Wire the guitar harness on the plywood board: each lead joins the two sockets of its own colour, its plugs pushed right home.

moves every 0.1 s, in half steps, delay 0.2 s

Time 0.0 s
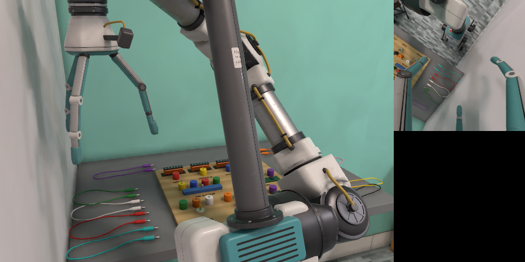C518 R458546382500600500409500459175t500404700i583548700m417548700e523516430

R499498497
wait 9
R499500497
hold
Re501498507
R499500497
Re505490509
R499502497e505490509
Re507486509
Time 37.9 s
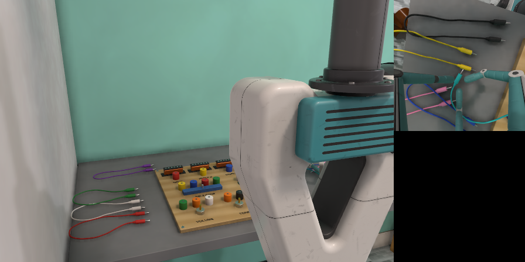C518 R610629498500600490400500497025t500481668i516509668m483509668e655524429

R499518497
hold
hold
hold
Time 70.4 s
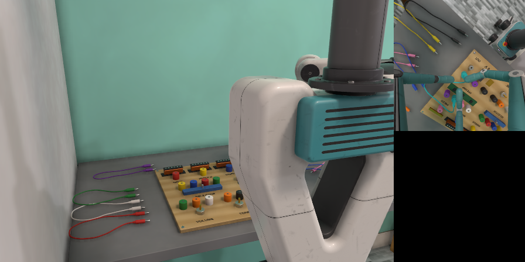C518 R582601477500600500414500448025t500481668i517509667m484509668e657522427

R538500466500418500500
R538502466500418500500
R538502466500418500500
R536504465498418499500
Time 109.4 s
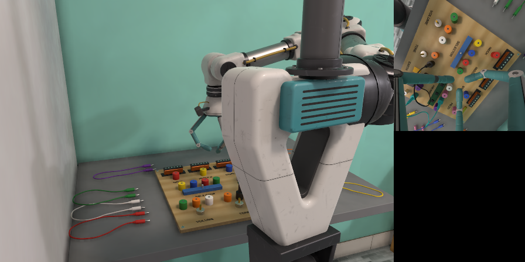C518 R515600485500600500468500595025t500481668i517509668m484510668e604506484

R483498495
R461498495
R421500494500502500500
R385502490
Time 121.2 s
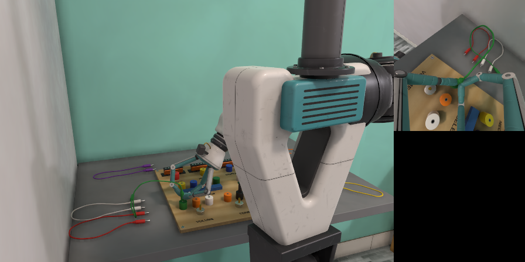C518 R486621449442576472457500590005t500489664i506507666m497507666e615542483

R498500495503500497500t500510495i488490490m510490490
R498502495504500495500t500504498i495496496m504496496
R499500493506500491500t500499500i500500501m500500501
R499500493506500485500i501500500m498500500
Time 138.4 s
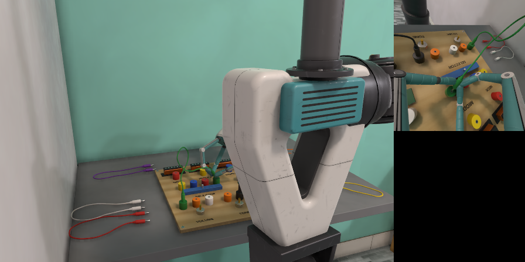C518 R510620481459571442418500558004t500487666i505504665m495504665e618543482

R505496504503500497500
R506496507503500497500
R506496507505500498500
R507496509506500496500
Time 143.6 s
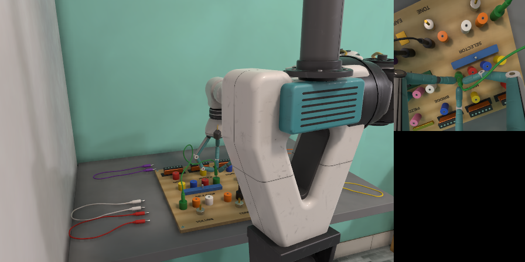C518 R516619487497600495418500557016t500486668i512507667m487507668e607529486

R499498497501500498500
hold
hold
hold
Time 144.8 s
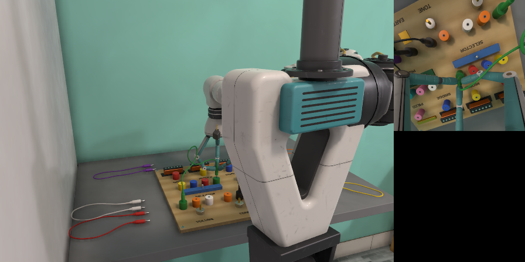C518 R516617488500600500418500557008t500490668i510505668m491505668e606528487

Rt500519487i477487483m520488484
hold
Rt500515491i478487484
hold
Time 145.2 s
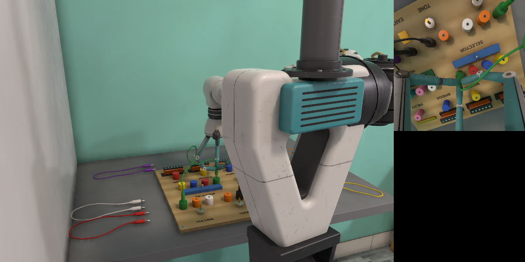C518 R516618488500600500418500557004t500493664i509505667m493505667e606528487

hold
hold
R502502494
R505508493t500517489i475485481m523486482
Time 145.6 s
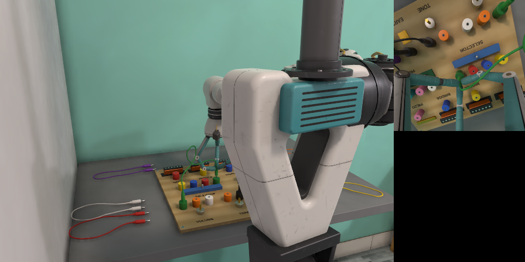C518 R516618488500600500418500557004t500494663i509506668m493505667e606528487

R507512492t500519487i473484478m526485479
R507514494t500521485i470483476m529484477
R505516493
R505518493
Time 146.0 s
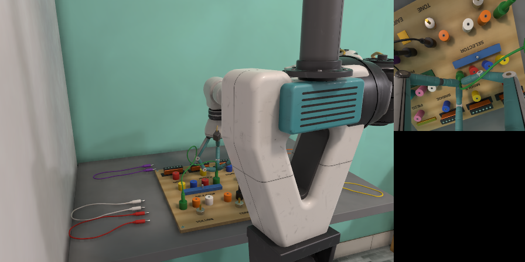C518 R516618487500600500418500557005t500494664i509505667m492504667e607529486

R504520495
R504520495
hold
hold
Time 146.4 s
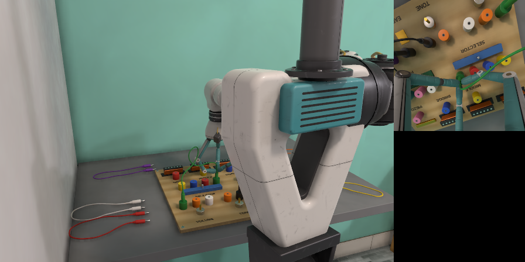C518 R517620487500600501418499557005t500494663i510506667m492505666e607530486

hold
hold
R505510493t500517488i473483479m526485480
R505506493t500506496i485491490m513492491
R505502493t500492502i501500498m498501499
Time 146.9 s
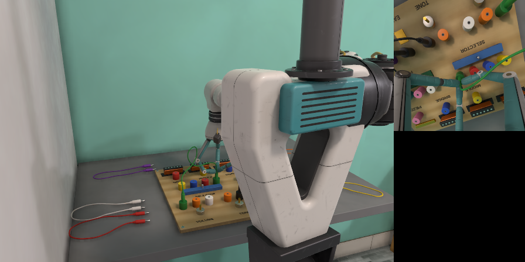C518 R517620487500600501418499557005t500495663i510506667m492505666e607530486

R505496493t500487505i507503501m492505502
R505480493t500485505i508504501m490506502
R501458496t500493502i508504502
R504424501500494500500t500499500i502501501m498501501e512458496
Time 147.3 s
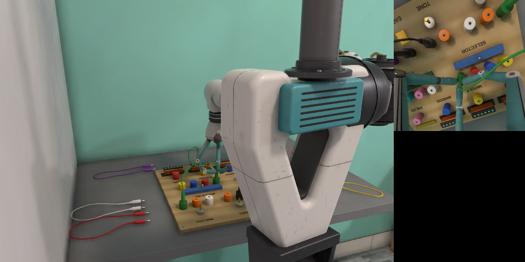C518 R517620487500600500418501558017t500484667i513508666m488507667e607530486

R512400507500486500500m501499500
R533408520500470500500i498499500
R554436532500454500500
R569466543500442500500
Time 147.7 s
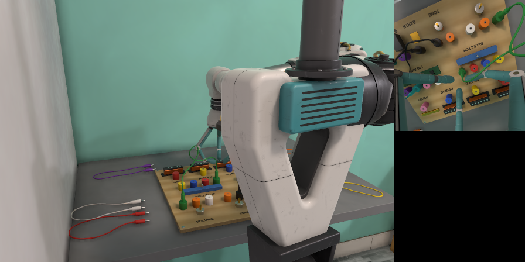C518 R519608488500600500416500554026t500481667i518510668m483510668e609524486

R575482545500436500500
R576488546500434500500
R576492546501434498500e563500472
R576496548501434498500e561500471
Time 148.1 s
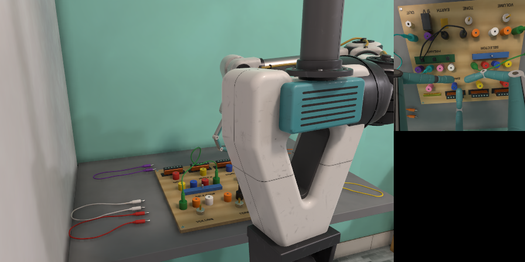C518 R529602494500600500404500528025t500481667i516509668m484509668e619522482

R574498547501434498500
R574498547501434498500
R576498546501434498500
R576500546500434500500
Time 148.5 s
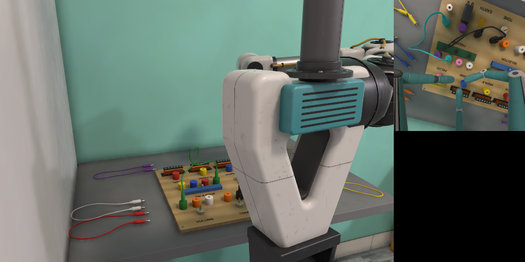C518 R543601503500600500401500485025t500481667i516509668m484509668e630522477

R576502546500434500500
R575502545500434500500e539504473
R574502547501434498500
R574504547503434499500
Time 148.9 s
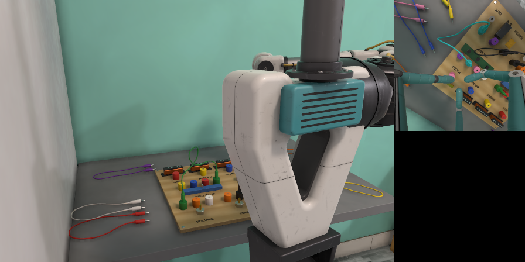C518 R556602512499600500414499449025t500481667i516509668m484509668e638523472

R576508546501434498500
R576510548500434500500
R576514548500434500500
R573524544502434501500
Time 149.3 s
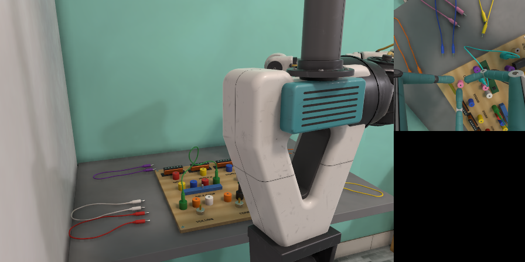C518 R568603519500600500436500423025t500481667i516509668m484509668e644524468

R570536541503438499500
R556558533503452499500
R537574521501468498500e503514497
R518572509500482500500
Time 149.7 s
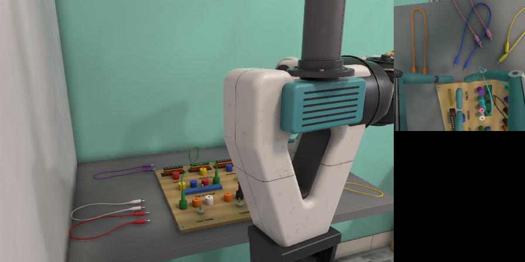C518 R580607527500600500469499405025t500481667i516509668m484509668e648526464

R506554502
R501528498
R499512497
hold
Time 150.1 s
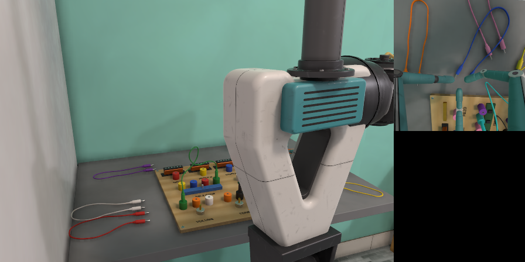C518 R585620530500600499484499401025t500481667i516509668m484509668e648528465

hold
hold
R503508497
R508522497
R514540497
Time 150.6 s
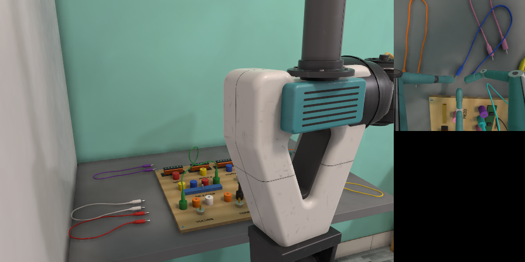C518 R585621530500600500484500401025t500481667i516509668m484509668e648529465

R514552497
R510552497503498499500
R505544498
R501530498
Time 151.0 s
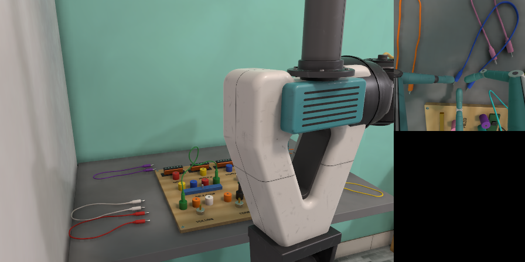C518 R588628530500600499484499401025t500481667i516509668m484509668e648531464

R499520497500500500500
R499510497
hold
hold
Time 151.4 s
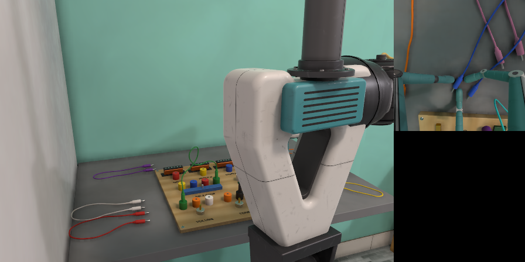C518 R588633530500600500484500401025t500481667i516509668m484509668e647533465

Rt500502501i497499500m503499500
Rt500504501i496497500m504498500
Rt500504501i496497500m504498500
Rt500504501i496497500m504497500
Rt500500501i495498500m504497500
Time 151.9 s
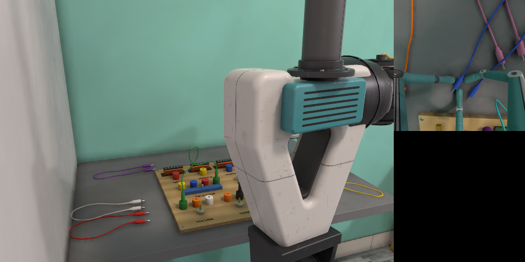C518 R588634530500600500484500401020t500484667i514508668m486508668e647533465

Rt500499500i500500499m504497500
Rm505497500
Rm505497499
Rt500503498i495497498m503498497
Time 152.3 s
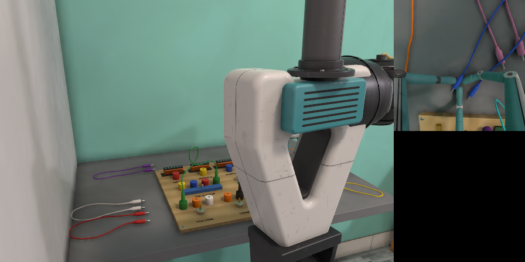C518 R588633530500600500484500401013t500485667i510506668m490506668e647533465

Rt500510495i488493494m509494493
Rt500515491i482490489m514491489
Rt500515491i485490490m515490489
Rt500515492i486490491
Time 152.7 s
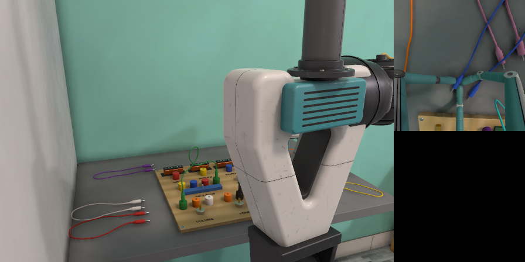C518 R588634530500600500484500401008t500486666i507505665m494505666e647533465

Rm514489490
hold
hold
hold
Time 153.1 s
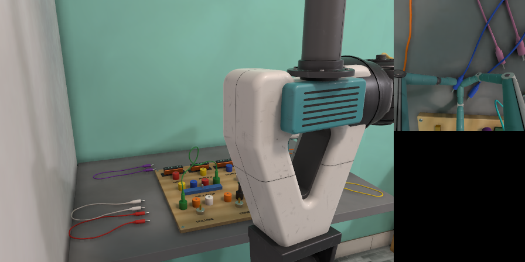C518 R588634530500600500484500401005t500488665i504506665m495505665e647533465

hold
hold
hold
R499486497
R499470497
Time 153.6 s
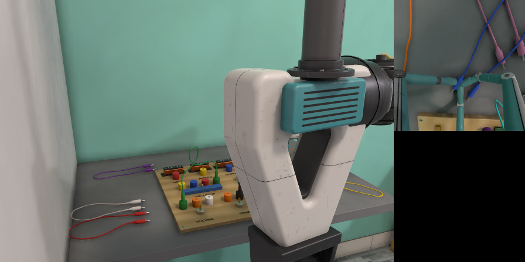C518 R588634530500600500484500401005t500488665i504506665m495505665e647533465

R499442497
R499414497
R497384497e509468493
R491366494500500496500
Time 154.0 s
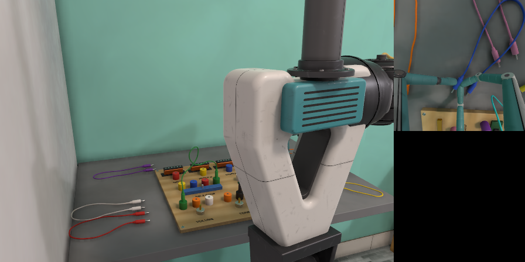C518 R588630530500600500484500401005t500488665i504506665m495505666e648532464

R467368487497496486500
R439386475496494473500
R410418466494490461500
R396444463495488453500e378468583
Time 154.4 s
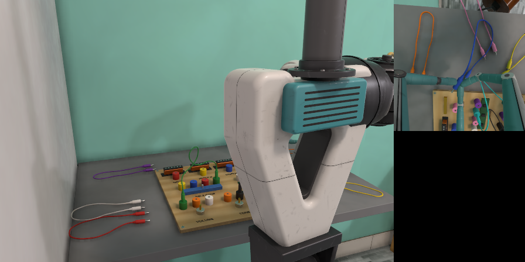C518 R586608529504600500485500401005t500488665i504506665m495505666e649526464

R389464460495488448500e356470584
R388478457496488447500e337464579
R386486456498488447500e322454566
R386494456498488447500e307444552
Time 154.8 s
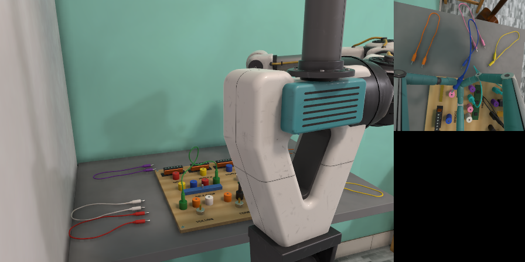C518 R570598523530595498492500400005t500488665i504506665m495505666e631521477

R386500456499488448500
R390512458499488448500t500513493i487489489m515489489
R401536462502490453500e293478501
R416564468502490462500e314504490
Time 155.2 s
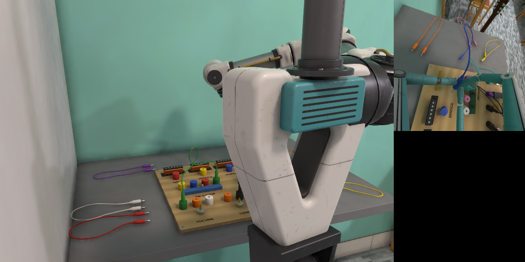C518 R553597517558581499499500400005t500488665i504506665m495505666e599513487

R446586478503494475500e367524487
R475598488
R495586496
R501562498
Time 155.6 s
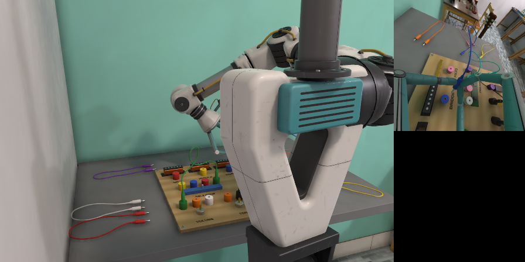C518 R541605512574568503504500400005t500488665i504505665m495505665e567513487

R501532498
hold
hold
hold
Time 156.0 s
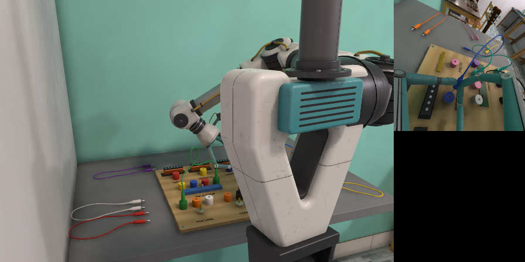C518 R541617512574567503504500400005t500488665i504505665m495505665e563521487

hold
hold
hold
R495502496499500502500
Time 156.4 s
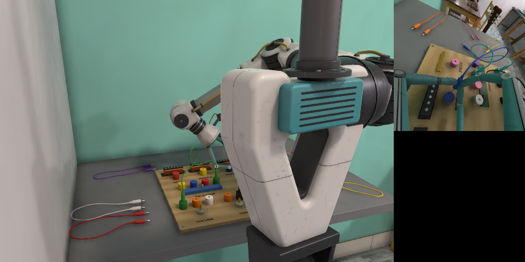C518 R541618512574567503504500400005t500488665i504505665m495505665e563521487

R493506495
R491510494
R491510496
R491508496
R493506497
